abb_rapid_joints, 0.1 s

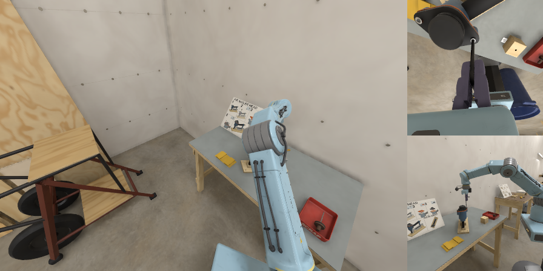R joints -32 53 -54 69 13 93 129, 674 79 1088, -1 0 -100, 8 -100 0, 4. Torso joints 583. Camera 21 214 1582, 73 27 -63, 34 -94 0
MoveAbsJ [-32.5,52.7,-54.0,68.8,13.4,93.1,129.2], vmax, fine, tool0;
g_MoveTo 4.3;
Set_torso [583.3];

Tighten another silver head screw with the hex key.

MoveAbsJ [-33.8,53.6,-56.7,69.4,14.8,93.8,136.4], vmax, fine, tool0;
g_MoveTo 0.0;
